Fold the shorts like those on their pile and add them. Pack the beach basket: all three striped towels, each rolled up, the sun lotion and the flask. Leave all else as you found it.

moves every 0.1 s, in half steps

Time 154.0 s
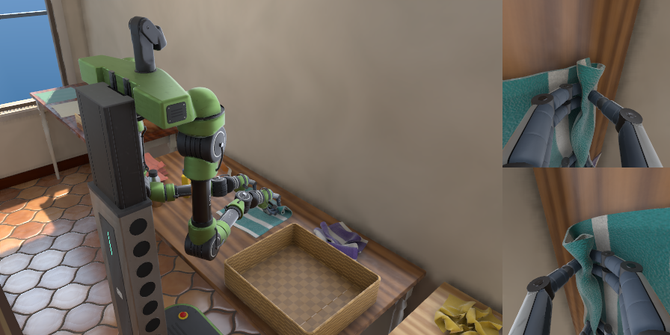C528 R533762647552573544444568453008t500487646i512512648m488512647e461723535 L507762678552573544556432547004t500510647i512490648m488489647e385723625

Rm500493499 Lt500493499i500507499m500506500
Ri500491498m500492499 Lt500497499i500508499m500506500
Ri500491498m500492499 Li500503498m500507499
Ri500490498m500492499 Li500503498m500509499
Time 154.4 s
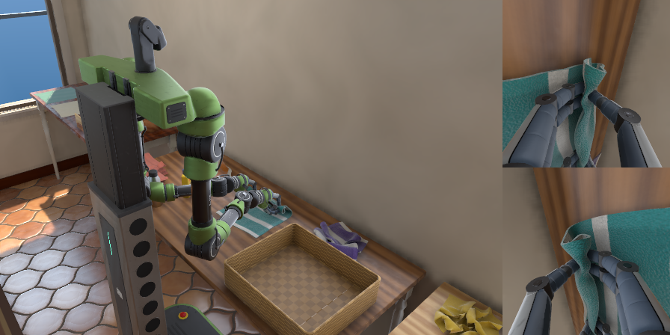C528 R533762647552573544444568453008t500484647i512509649m488509648e461723535 L507762678552573544556432547003t500511648i512492649m488491648e385723625

Rt500505498i500495498m500495498 Lt500494497i500506498m500504498
Rt500515494i500488494m500489494 Lt500485493i500513495m500510495
Rt500524489i500482490m500482491 Lt500476488i500519492m500516491
Rt500529485i500477487m500478488 Lt500471483i500523488m500521488
Ri500477488 Lm500521489
Lt500472484
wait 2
R502498502502500498500 L502498502502500498500
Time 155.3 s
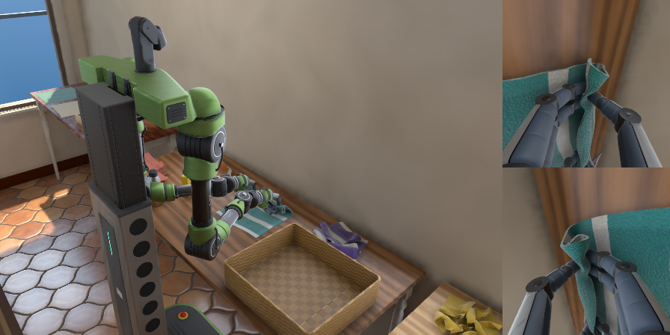C528 R533762647552573544444568453004t500485646i512507648m488507647e461723535 L507762678552573544556432547000t500510647i512493648m488493647e385723625

R507498507505500494500 L507496507504500496500
R515496512507500493500 L515496514507500493500
R520496516509500489500 L520496516509500489500
R524498519509500489500 L524500521509500489500
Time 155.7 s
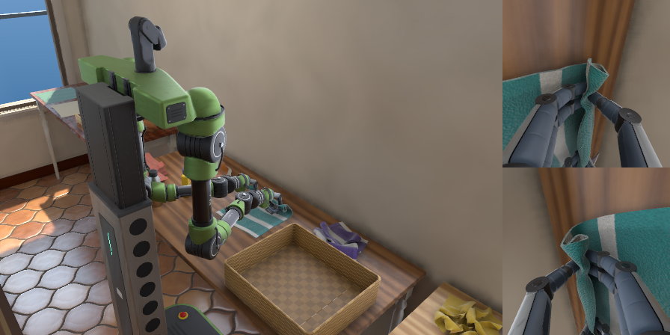C528 R536761649555570546446572455004t500485646i512507648m488507647e462723537 L509762680555570546554429545000t500510647i512493648m488493647e387723625

R524502521509500489500 L524500521509500489500
R520502518507500493500 L520502516
R515502514505500494500 L515502512505500494500
R509500507502500496500 L509500507
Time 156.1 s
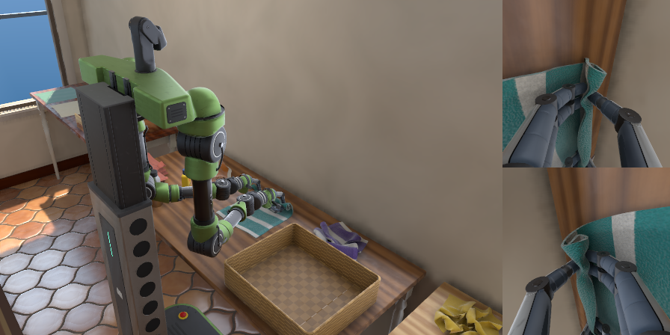C528 R539762652558565549450576458004t500485646i512507648m488507647e463723540 L513762683558565549550424542000t500510647i512493648m488493647e390723626

hold
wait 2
R498498500
hold
R496500498502500498500 L494500495502500496500
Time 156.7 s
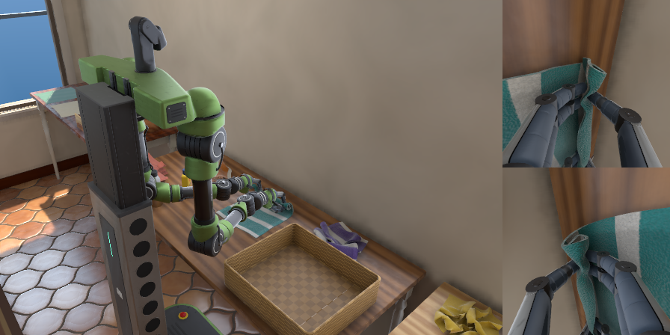C528 R540762653559564549451576458004t500485646i512506648m488506647e463723541 L514762683558565549550424542000t500510647i512493648m488493647e391723626

R493502493507500495500 L489502491505500492500
R487504489509500491500 L482506484509500491500
R485504486509500487500 L478504480509500489500
R485504488509500489500 L480504482509500491500
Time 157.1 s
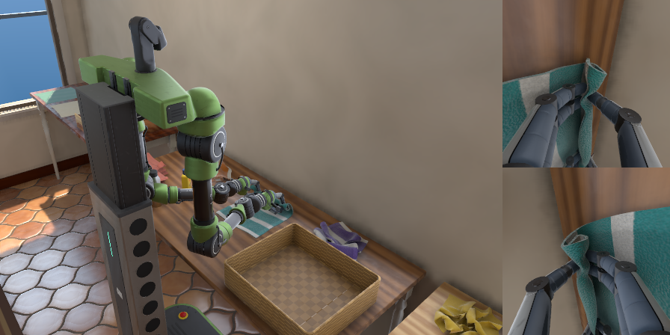C528 R539762651561560551454580461004t500485646i512506648m488506647e463723539 L512763682561560551546420539000t500510647i512493648m488493647e388723625

L485502488
L492500495502500496500
hold
hold
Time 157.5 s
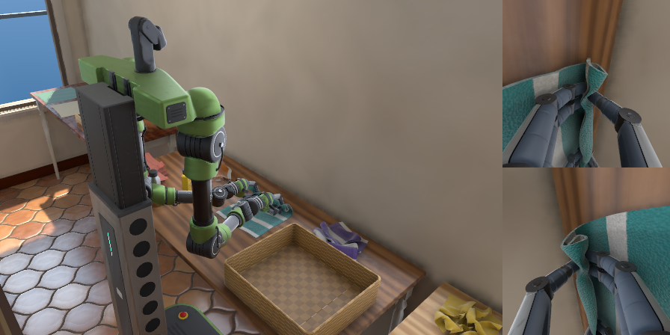C528 R538763651563557553456582464004t500485646i512506648m488506647e462723538 L510763680563558553544418537000t500510647i512493647m488493647e386723625

hold
R498498498
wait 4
R498498496491502511500t500525488i500481490m500481491 L496496500491498511500t500475486i500520490m500518491
R498496496482502522500t500516493i500491494m500492495 L496496498482498522500t500487493i500509495m500508495
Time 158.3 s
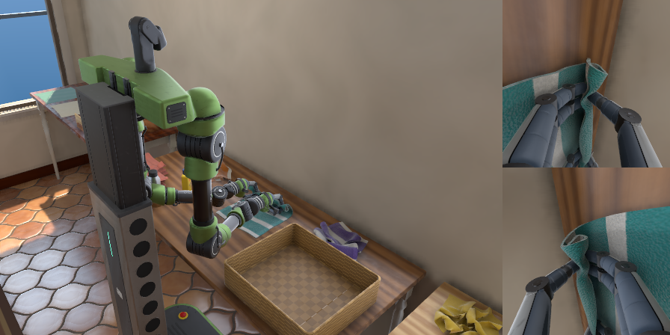C528 R538763651562558552455581463004t500485646i512506648m488506647e462723538 L510763681562559552545419538000t500510647i512493647m488493647e386723625

R496494496475500531500t500504498i500504498m500504499 L496494496475500531500t500500497i500497498m500497498
R494494497472498533500t500499499i500508499m500507499 L497494494472502533500t500506499i500493499m500493499
R494494497470498533500i500506499m500506499 L497494494472502533500i500492500m500492500
R492494497472498533500t500499500i500504499m500504499 L495496493472502533500t500506500i500493500
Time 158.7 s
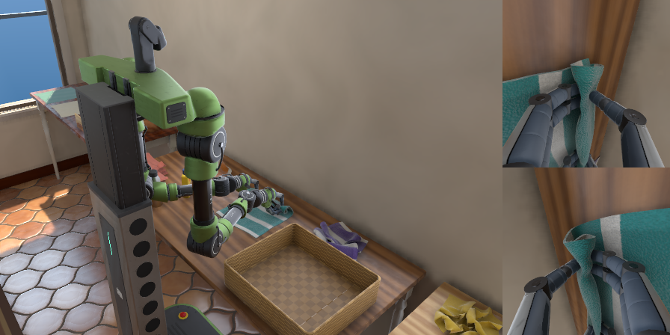C528 R537763650551575542442566452013t500484645i512514647m488514646e463723540 L509763680550575543557434549010t500514645i512487646m488487646e388723625

R490496495473498531500m500503500 L495496493473502531500t500502500i500498500m500497500
R490498495477498530500m500501500 L495496491475502530500m500500501
R492498497482498520500t500503499i500497500m500497500 L495498491482502522500t500498500m500501500
R494500497t500508497i500493498m500493498 Lt500494498i500504499m500505499
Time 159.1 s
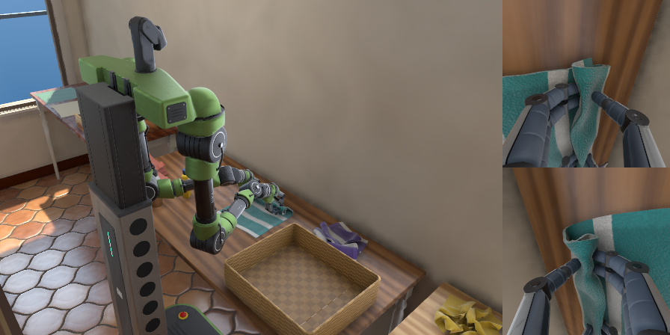C528 R536763649538587532433550445015t500484645i512516646m488516646e465723544 L508763679538587532566450556015t500516645i512485646m488485647e393723627

Rt500512495i500490497m500490497 Lt500490496i500508497m500508497
R496498498498500502500 Lt500492497i500507498
Rt500506498i500495498m500495498 Lt500497499i500503499m500503499
Rt500503499i500496499m500497499 Lt500500501i500500501m500500501
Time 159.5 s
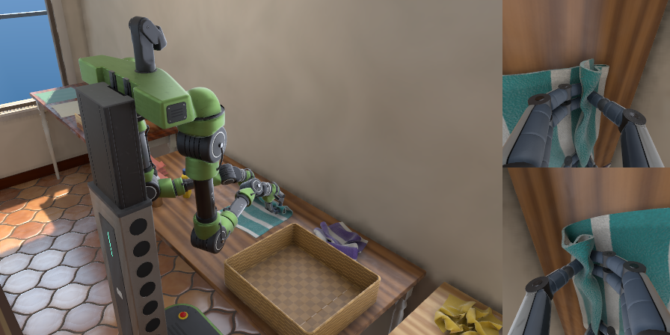C528 R535763649535589529432546443007t500488644i512512645m488512646e465723545 L508763679535589529568455557003t500510643i512490645m488490645e394723627

Rt500502500i500498500m500498500 Lt500501501i500499501m500499501
Rt500501500m500499500 Lt500501501
Rt500501500i500499500
Rt500501500 Lt500501501
Rt500501500m500499500
R498500498500500502500t500501500i500499500 L498498500498500502500t500501500m500499500
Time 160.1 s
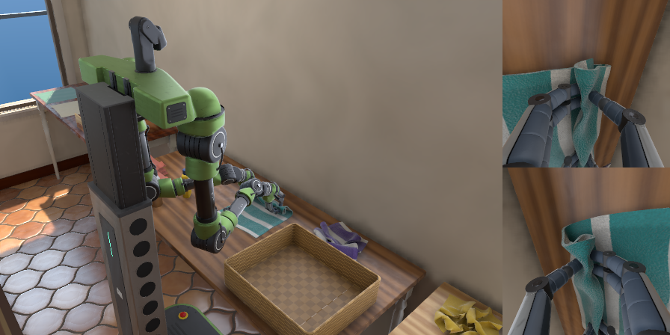C528 R535763649535589529432546443010t500487645i512513646m488514647e465723545 L508763679535589529568455557007t500512645i512489646m488489646e394723627

R496500498493500509500t500498500i500502500m500502500 L496498498493500509500t500503500i500497500m500497500
R494498495486500517500t500493500i500506500m500506500 L494498495486500517500t500508501i500492501m500492501
R492498495484500520500t500491500i500508500m500508500 L493498493484500520500t500510501i500490501m500490501
R491498493482500520500t500492500i500507500 L493498491482500520500t500508500i500492500
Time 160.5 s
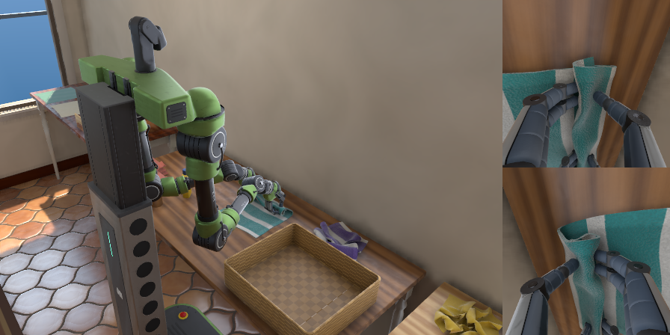C528 R535763648527593523428536440023t500479645i512520647m488520647e467723547 L507763678527593523571464560023t500521646i512481647m488481647e397723628

R491500493484500518500 L491498491484500518500
R489498491486500517500 L489498493486500517500
R489498491488500517500 L489498493488500515500i500499500
R489498491488500515500 L489500491489500513500
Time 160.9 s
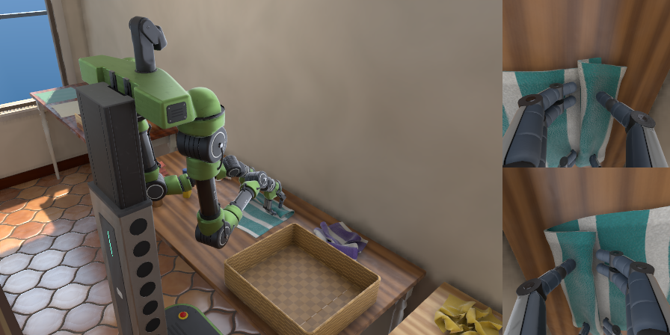C528 R533763647518597516426524438029t500476645i512522647m488522647e469722551 L505763677518597515574476563028t500523645i512478646m488478647e400723629

L493498493493500509500
hold
hold
hold
hold
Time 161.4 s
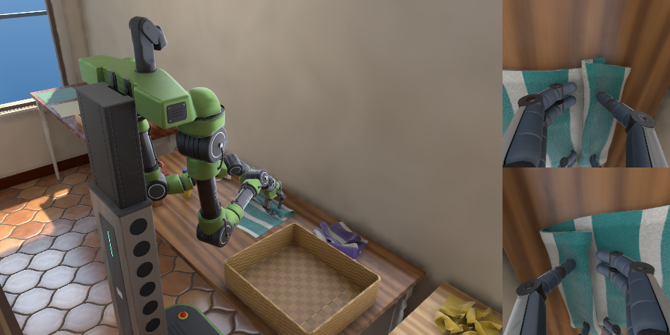C528 R532763646515598513425520437029t500476645i512522647m488522647e470722552 L505763676515598513575480563028t500523645i512478646m488478647e402723630

R498500498505500494500 L500500498505500494500
R500500498509500487500 L498502498509500489500
R498502498516500480500 L498502498516500480500
R500500498523500472500 L498500498523500472500
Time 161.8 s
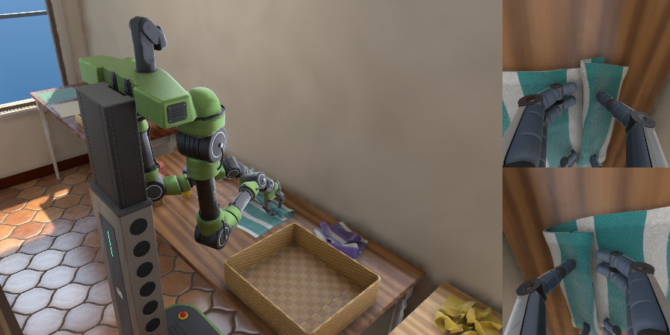C528 R533763646520596517426526438029t500476645i512522647m488522647e468723550 L505763676520597517574474562028t500523645i512478646m488478647e399723628

R500502500525500470500 L498500500525500470500
R502500502525500470500 L500500500525500470500
R503500506518500480500 L504500502518500478500
R507500507511500487500 L508502505
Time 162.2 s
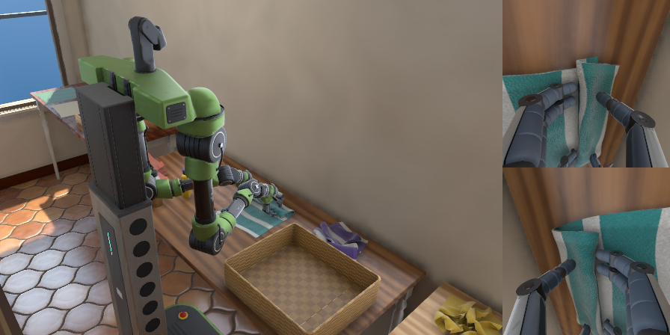C528 R533763647536589530432546443029t500476645i512522647m488522647e464723543 L506763677535589530567453557029t500523645i512478646m488478647e391723626

R513500511 L513500509
R519500514502500496500 L517500514502500496500
R522500518502500496500 L518498516
R524498519 L520498518502500496500
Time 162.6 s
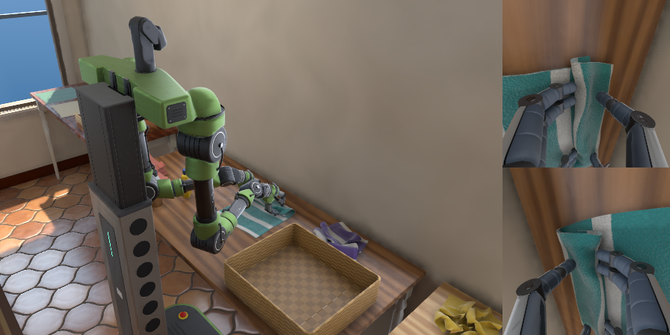C528 R537763650538587531433549444029t500476645i512523647m488522647e465723544 L509763679537587532566451557029t500523645i512478646m488478647e393723626

R522498518 L518498516
R519498514502500498500 L515498514
L509498507
R504498504
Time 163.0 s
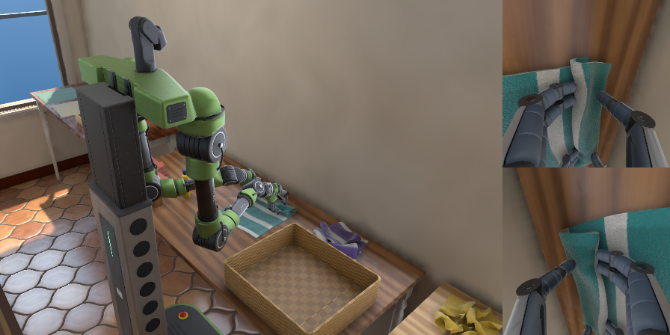C528 R539763652538587532433550445029t500476645i512523647m488522647e467723547 L511763681538587532566450556029t500523645i512478646m488478647e396723627

hold
hold
hold
R500502498495500506500t500503500i500496500m500496500 L498502500498500504500t500496500i500504500m500504499
R500504498491500511500t500504500 L498504500493500509500t500495498i500504499m500506498
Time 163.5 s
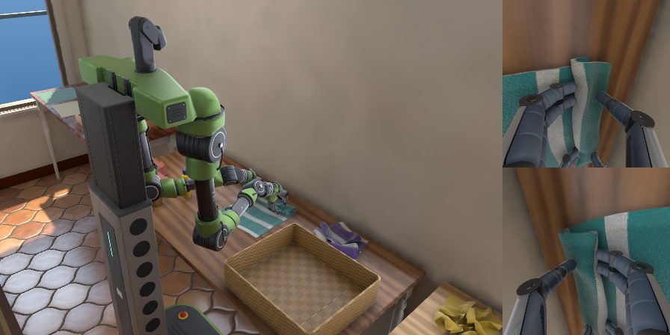C528 R539763652538587532433550444028t500477645i512522647m488522647e467723548 L511763681538587532566451556027t500523645i512478646m488478647e396723627

R500504500489500513500t500499500i500499500m500499500 L500506500489500513500t500498500i500502500m500503500
R500504500489500513500t500509498i500493498m500493498 L500504500489500513500t500494499i500504499m500505499
R502502502t500517493i500487495m500486495 L502502502t500488496i500510497m500509497
R504500502t500519493i500485495m500485495 L504498502t500499500i500502500m500502500
